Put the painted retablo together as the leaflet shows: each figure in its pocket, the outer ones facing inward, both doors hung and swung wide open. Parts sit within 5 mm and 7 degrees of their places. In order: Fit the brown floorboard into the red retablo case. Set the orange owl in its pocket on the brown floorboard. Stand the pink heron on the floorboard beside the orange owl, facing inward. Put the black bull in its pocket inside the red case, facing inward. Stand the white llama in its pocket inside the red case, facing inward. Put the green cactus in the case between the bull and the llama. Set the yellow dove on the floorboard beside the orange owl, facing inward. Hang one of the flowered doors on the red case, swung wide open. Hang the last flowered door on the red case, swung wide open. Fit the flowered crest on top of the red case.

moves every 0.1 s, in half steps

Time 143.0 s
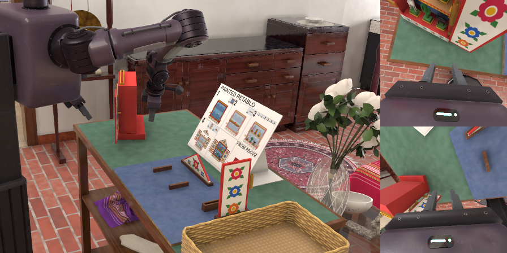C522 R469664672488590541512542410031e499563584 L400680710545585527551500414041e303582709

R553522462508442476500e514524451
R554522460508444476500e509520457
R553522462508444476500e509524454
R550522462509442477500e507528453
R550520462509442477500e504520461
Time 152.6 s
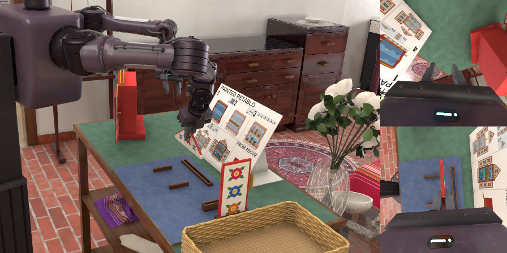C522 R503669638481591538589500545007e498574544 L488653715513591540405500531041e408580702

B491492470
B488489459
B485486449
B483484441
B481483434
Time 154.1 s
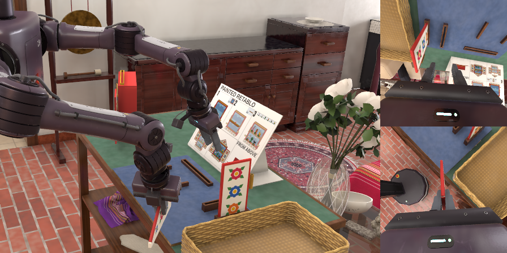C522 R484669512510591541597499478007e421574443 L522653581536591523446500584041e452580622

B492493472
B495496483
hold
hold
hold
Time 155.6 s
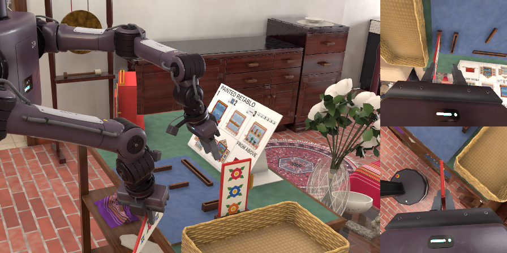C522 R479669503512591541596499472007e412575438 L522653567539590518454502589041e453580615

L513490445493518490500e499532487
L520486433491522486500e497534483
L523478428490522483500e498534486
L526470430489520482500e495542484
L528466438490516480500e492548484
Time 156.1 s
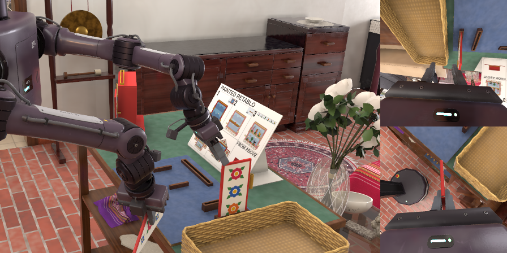C522 R479669503512591541596499472007e412575438 L528648549552585502473514595041e452589611

L530464455493508480500e491550486
L530464475496502482500e487552483
L527472500498494489500e486552485
L524484525501488496500e483550485
L515500543506486502500e482548487
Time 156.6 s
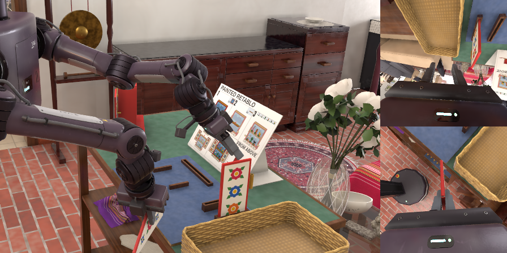C522 R479669503512591541596499472007e412575438 L536640544562579500474520594041e449604607

L505514558509484509500e481544489
L494526565508482516500e481540489
L486534567509484521500e483534490
L480536562508486523500e484526491
L476534550507490520500e488520493
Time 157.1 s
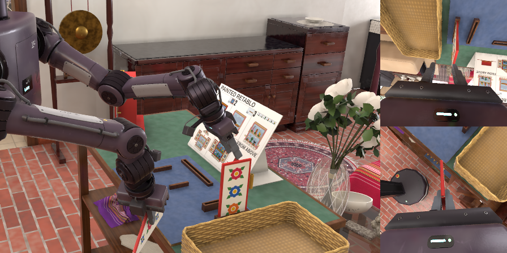C522 R479669503512591541596499472007e412574438 L535648561546587515458507590041e443616605

L477528538505492516500
L483518527502494511500
L489508515501498506500
hold
hold
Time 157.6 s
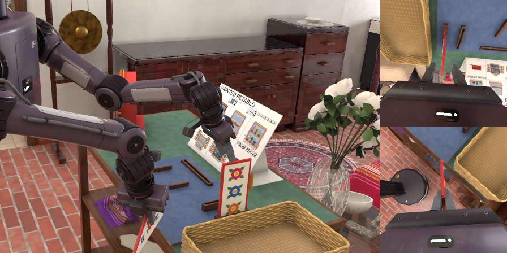C522 R479669503512591541596499472007e412574438 L532653566537591519454500589041e441618604

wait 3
L496496502
L496496499
hold
L496498502
hold
L498498503500500500491
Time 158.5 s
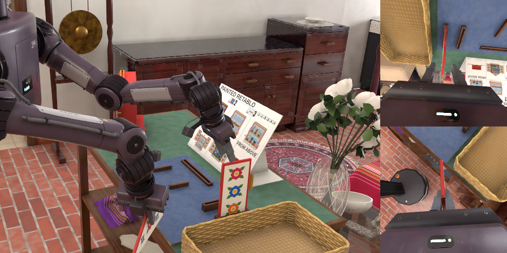C522 R479669503512591541596499472007e412574438 L532653566537591519454500589041e441618604

L498498503
hold
hold
hold
hold
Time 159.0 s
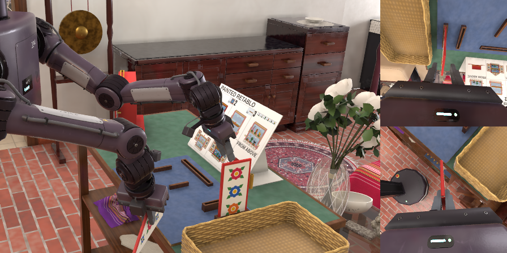C522 R479669503512591541596499472007e412574438 L532653566537591519454500589032e442618604

hold
hold
L499506504
L504518508
L512534511
L515546513
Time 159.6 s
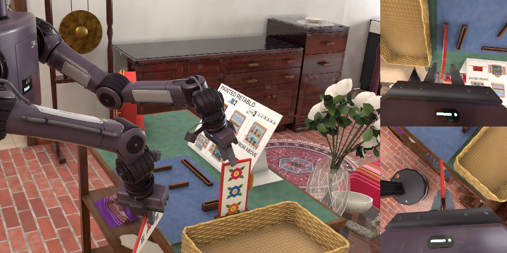C522 R479669503512591541596499472007e412574438 L535659567537591519454500589032e442617605

L516546512
L513538509500500500500
L509524509
L502512507
L499504504
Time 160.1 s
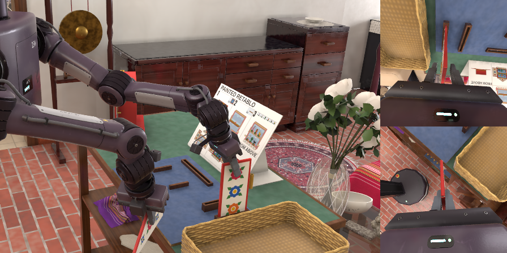C522 R479669503512591541596499472007e412574438 L538667569537591520454500589032e444615606

hold
hold
L496498502500500500468
hold
hold
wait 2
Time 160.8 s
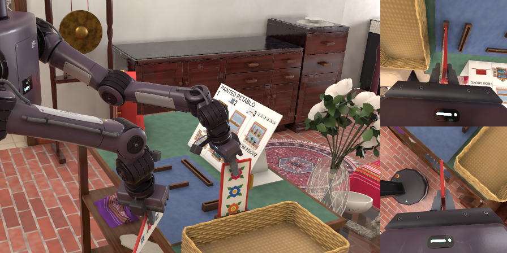C522 R479669503512591541596499472007e412574438 L538667569537591520454499589010e444615606

hold
L495496504
L495488504
L495478504
L496462502
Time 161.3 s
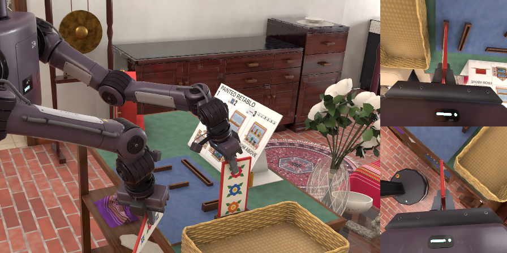C522 R479669503512591541596500472007e412574438 L538665569537591520454500589007e444615606

L494448501
L487438501
L476434502
L457436501
L442442502
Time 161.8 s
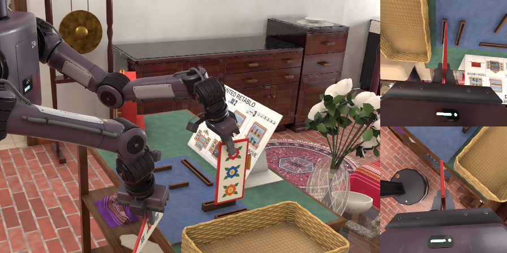C522 R479669503512591541596500472007e412574438 L533649569537591519454500589007e442618604

L448456504
L463472503
L480488503
hold
L498498503
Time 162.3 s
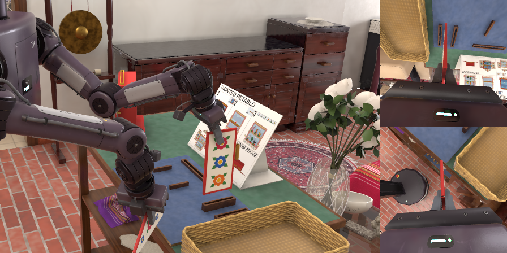C522 R479669503512591541596499472007e412574438 L525642569537591520454499589007e437623601

hold
hold
B499504501
B498511503
B498519505
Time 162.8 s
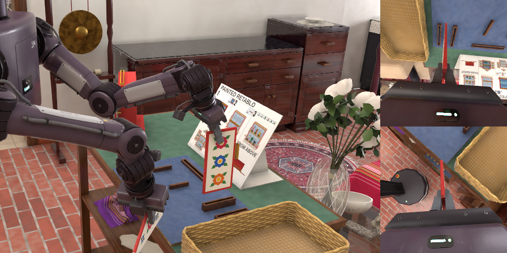C522 R479669505512590541596500473007e412574440 L525642571537591520453499588007e437623603

B497527508
B495535510
B494542512
B493547513
B492552515
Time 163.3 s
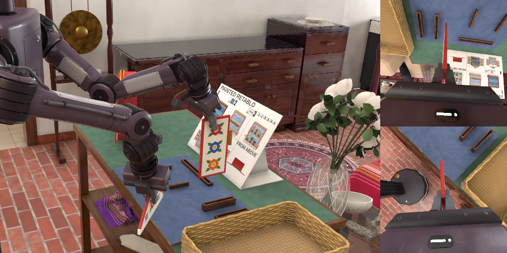C522 R479669527511591541597499476007e414574463 L523642596536591521450499587007e432624627

B491557516
B491561517
B490565518
B490567519
B490569520
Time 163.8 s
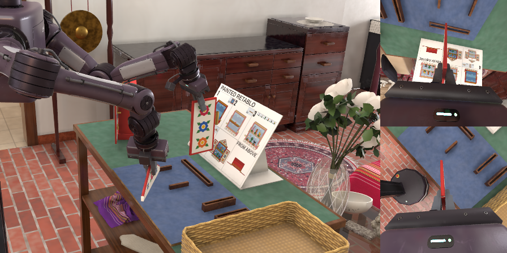C522 R475669573508591542599500483007e416574501 L514642644534591524444499583007e423624666

B490569520
B489568519
B490566518
B490564518
B491561518
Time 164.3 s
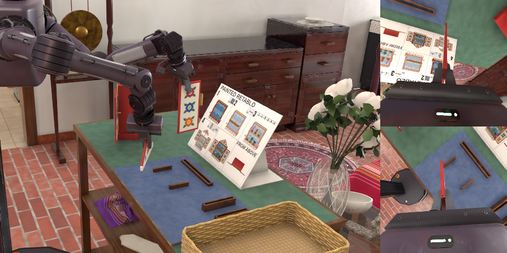C522 R468669619505591542600499490007e414574543 L502642693533591526438500579007e409623708

B491558517
B492553515
B493547513
R497498498 B494541511
B495534510
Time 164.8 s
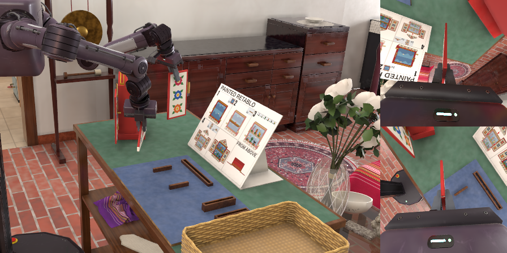C522 R461668654502591542600499496007e411574574 L490642730531591528434500575007e397623739

B497527508
B498520505
B498512503
hold
hold
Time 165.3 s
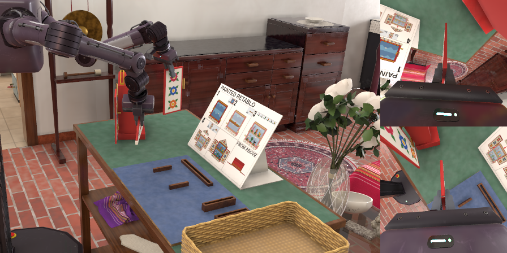C522 R458669666501591542600499498007e410574585 L486642742531591528432500574007e393623749

hold
hold
hold
hold
hold
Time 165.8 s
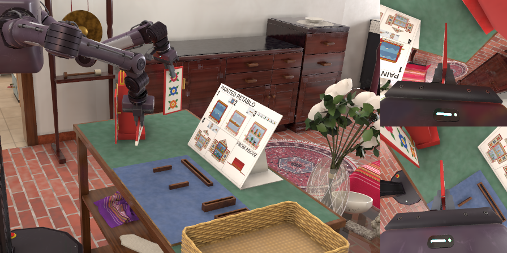C522 R458669665501591542600499498007e410574585 L486642741530591529432499574007e393623749

hold
hold
R497498500 L503492502504508498500
L509486504508518496500
L521478505515534493500
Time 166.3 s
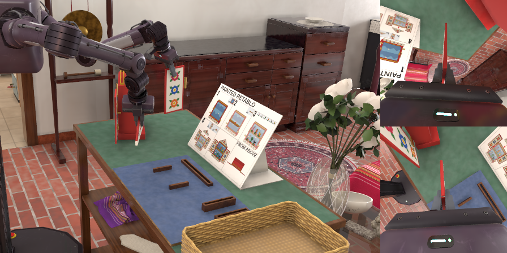C522 R458669664501591542600499498007e410574585 L487641741534589529437498578007e393623750

L534470505521546491500
L539464504525554489500
L540464502525556489500
L539462501525556489500
L538462503527558490500
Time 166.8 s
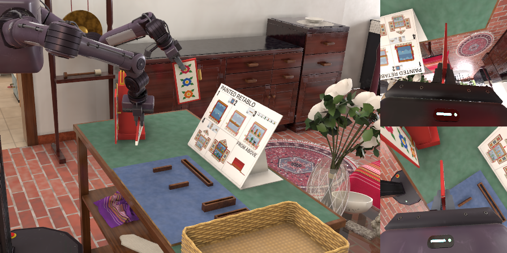C522 R458669665501591542600499498007e410574585 L499632741556578527481481596007e396615762

L535466506526558492500
L528470513525556493500
L514482528524554498500
L500494544524552505500
L483508564524550515500e487472552
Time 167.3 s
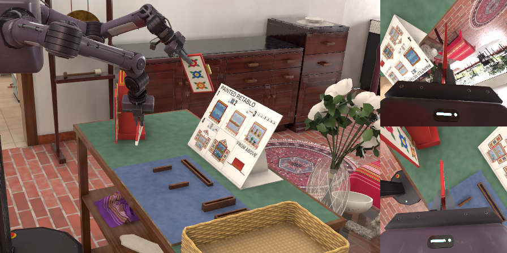C522 R458669665501591542600499498007e410574585 L505627747569572511531458585007e395606778

L468518581525548520500e485470551
L458524591523544522500
L452526593521542523500
L444524593515536523500
L440520590510530524500e483470537
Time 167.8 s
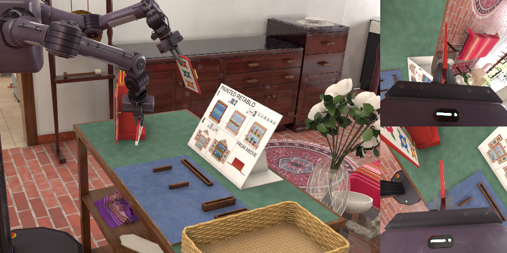C522 R458669665501591542600500498007e409574585 L494634771554584500571455554007e389600791

L433514585503524522500e478460543
L427512583500518520500e468454551
L423510582497516520500e465438551
L420508583495514521500e464432546
L418506579490510520500e462434539
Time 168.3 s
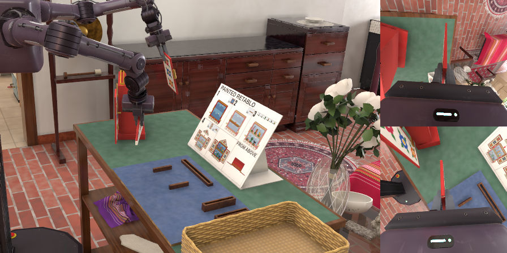C522 R458668665501591542600499498007e409574584 L475638795535593491587471539007e379586806

Re505500506 L415504572487510518500e463444530
Re505498506 L411500564484510515500e461452526
L407498556481506516500e462458522
L403494548481504513500e453462523
L401492534480504510500e449466522
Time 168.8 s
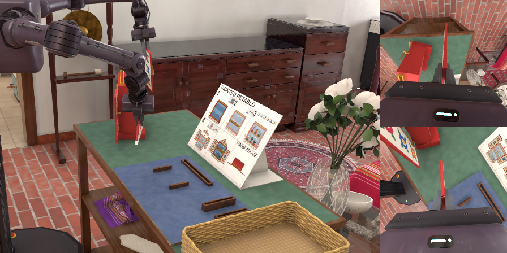C522 R458668665501591542600499498007e410574585 L451638812520594474593491536007e364573816

L396494513481502509500e431480526
L396492496486500505500e418494527
L402492478490500503500e415496522
L411494462493502502500e421492514
L429498448494502501500e435500507
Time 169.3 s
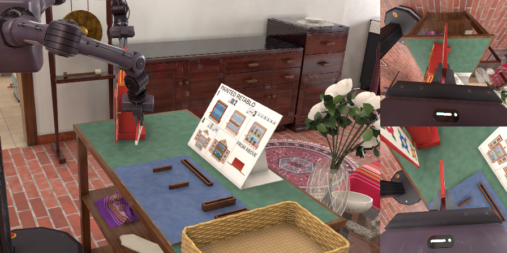C522 R458668665501591542600499498007e410574585 L424637811516591462593499536007e340570822

L445500440
L458504442499500502500
L468510452
L479524467
L489532485
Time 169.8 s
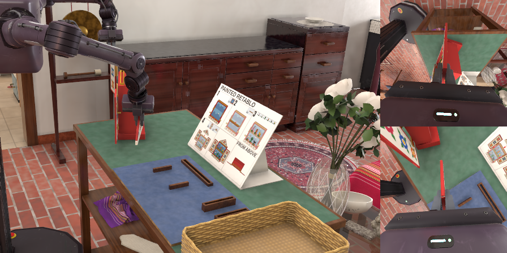C522 R458668665501591542600499498007e410574585 L413640797515591461593500535007e329575823

L496528495
L497518498
L498508499
hold
hold
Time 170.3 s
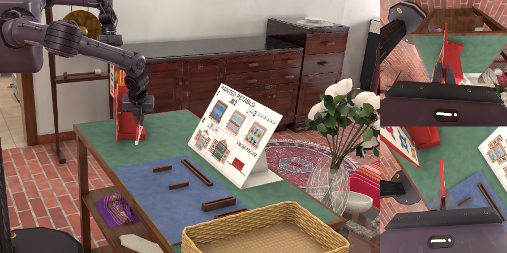C522 R458669665501591542600499498007e410574585 L413645797515591461594500535007e328576823

hold
hold
hold
L498498496
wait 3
L500500497
L502502497
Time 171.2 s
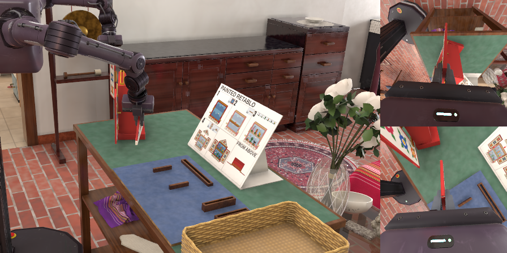C522 R458668665501591542600499498007e410574585 L413645796515591461593500535007e328576823

L504504495
L505506494500498500500
L502508494
L501510496
L500512497
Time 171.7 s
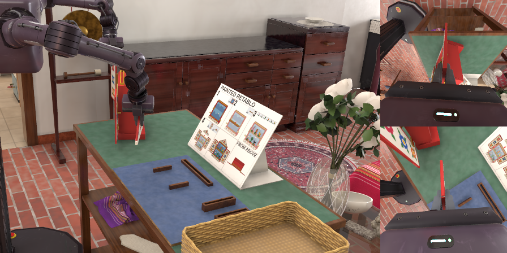C522 R458668665501591542600499498007e410574585 L415648795515591461593500536007e330576823

L498514499
L497520500500502500500
L498524499500504500500
L503524500500510500500
L509522501501518498500
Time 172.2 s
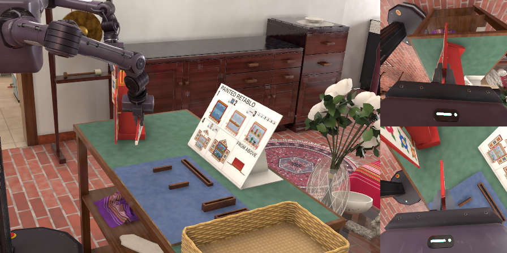C522 R458668665501591542600499498007e410574585 L415655796512591460595500530007e332576823

L512522501500522500500
L512520501500524500500
L509518501501520498500
L504518501501514498500e531490495
L501512498500508500500
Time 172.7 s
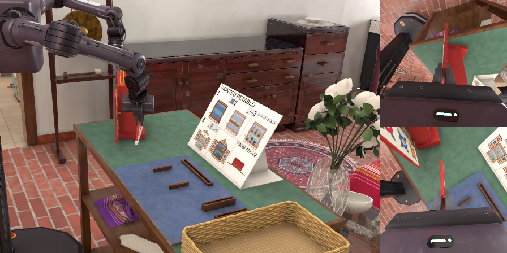C522 R458668665501591542600499498007e410574585 L418661796505591458599500513007e342574822

L500506500
hold
hold
hold
R497492510 L497498498500500500522
R498482526
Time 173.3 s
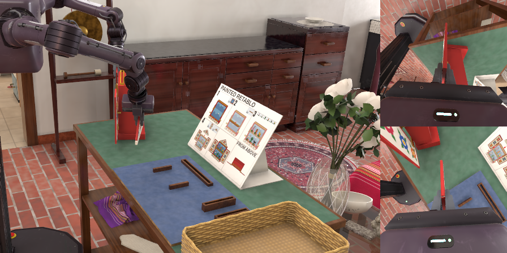C522 R458668666501591542600499498007e410574585 L418661796505591458599500512007e343574822

R499466549500498500500 L498490503
R498452568500496500500 L497478508
R497446579500496500500 L495460516
R497444585500496500500 L495446524
R496442586 L495432524
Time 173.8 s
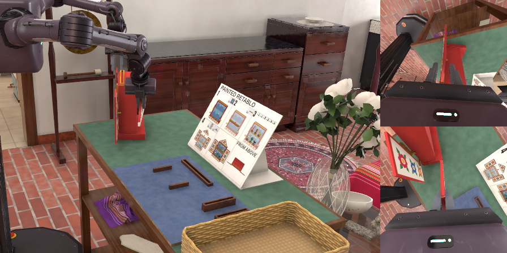C522 R458656685500591542600500501007e418569595 L418653800505591458599500512029e341572822

R496442586500496500500 L496426519
R496442584 L496430509
R496442584503496500500 L497440500e506470495
R491448583 L498464496
R484452583501496498500e520472571
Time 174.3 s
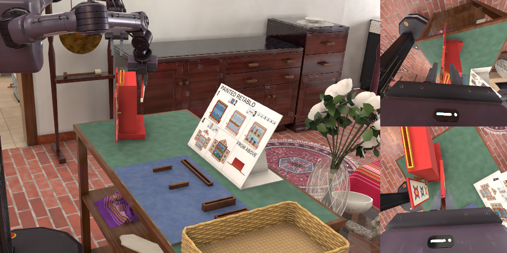C522 R457641709499591542600500504007e426563612 L418637803505591458599500513029e340567822

R475458581500496500500
R467464580500496500500
R458470578500496500500
R449474577501496498500
R440480575503496500500
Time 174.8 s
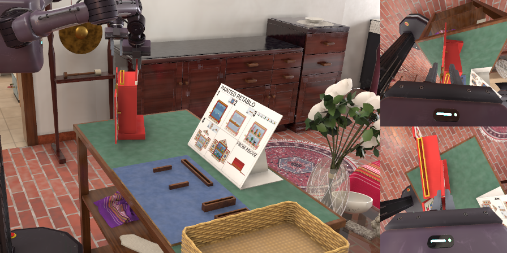C522 R447632732497591542600500508007e429558631 L418638803505591458599501512029e340567822

R436484574502494501500
R439490570
R445494562500496500500
R456504547
R468514531501498498500
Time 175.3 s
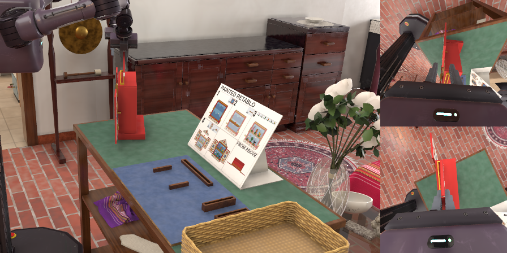C522 R432630751495591542599500512007e429557647 L418638803505591458599501512029e340567822

R483522513
R494526501
R498520499
R498512499
R497506498
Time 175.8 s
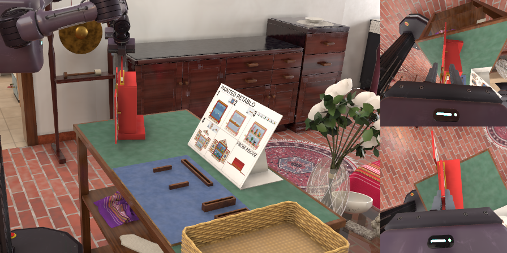C522 R430636753495591542599500512007e430560650 L418637803505591458599501512029e340567822

hold
hold
hold
hold
hold
R499498494
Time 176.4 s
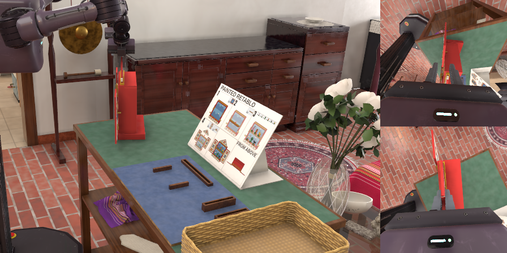C522 R430636753495591542599500512007e430560650 L418637803505591458599501512029e340567822

R499498492 L498498496
hold
hold
hold
R498500499
R500502500497500500500
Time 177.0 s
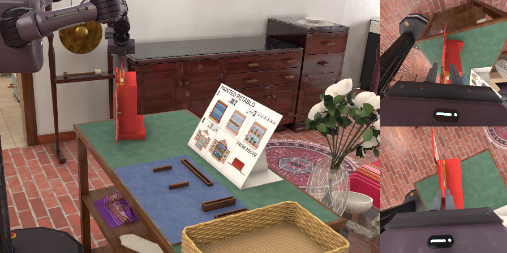C522 R430636753495591542599500512007e430560649 L418637803505591458599501512029e340567822

R498506499
R498508499
R498510499
R500508497
R498506496
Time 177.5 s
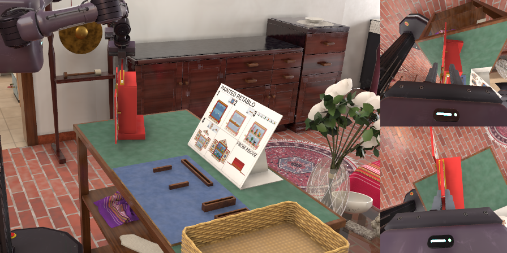C522 R430639753495591541599500512007e430561651 L418638803505591458599501512029e340567822

hold
R498500496
hold
hold
hold
R497500498500500500521
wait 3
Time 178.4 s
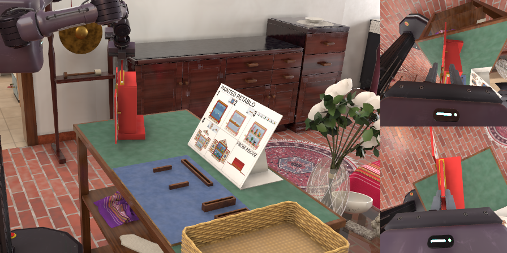C522 R430640753495591541599500512017e430562650 L418637803505591458599501512029e340567822

hold
hold
R498496496
R500490493
R500482490
